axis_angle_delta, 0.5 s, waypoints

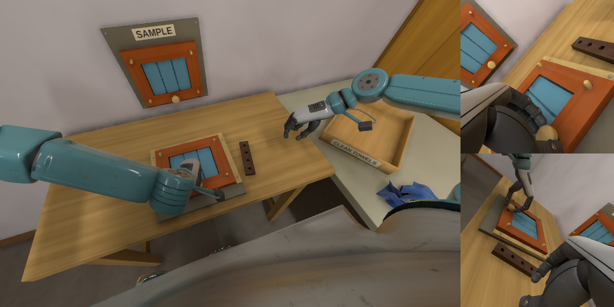R 390 -338 987, 6 13 -99, 41 90 14, 13, tips 15 27 125, 15 67 126, 6 43 74. L 365 4 921, 1 1 -100, -98 20 0, 27, tips 25 -24 125, 24 -66 125, 6 -66 124. Base. Camera 118 -24 1403, 54 -19 -82, -33 -94 0

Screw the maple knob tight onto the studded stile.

right position: 0.0 0.0 0.0; gripper: 1.3; thumb: 0.0 0.0 0.0; index: -0.1 0.1 0.0; middle: 0.0 0.0 -0.1
left position: 0.3 -0.2 0.6; rotation: -0.74 0.55 0.39 0.6; gripper: 6.7; thumb: -1.1 2.3 -0.1; index: 0.0 -2.3 0.1; middle: 0.0 -2.2 0.1
base: 0.0 0.0 0.0
